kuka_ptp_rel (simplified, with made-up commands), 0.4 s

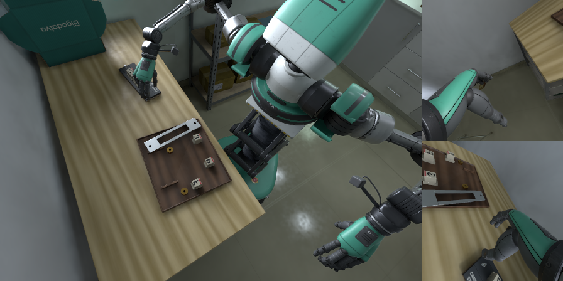R joints 73 115 -68 119 118 -45 -32, 411 -430 115, 3 1 -100, 88 47 4, 65, tips 15 7 124, 24 87 126, 7 87 125, -10 40 66, -21 39 60. L joints 108 118 -79 133 89 -67 17, 383 416 176, 0 -1 -100, -100 1 0, 96, tips 15 12 123, 21 -106 124, 4 -106 125, -13 -107 122, -28 -104 102. Torso joints 170. Base. Camera 697 163 786, -40 -30 -86, -72 69 9

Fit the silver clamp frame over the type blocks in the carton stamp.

R: PTP_REL {A1 1.78, A2 -14.18, A3 2.69, A4 -2.30, A5 4.64, A6 -11.05, A7 -17.04}
R: GRIP(64.5)
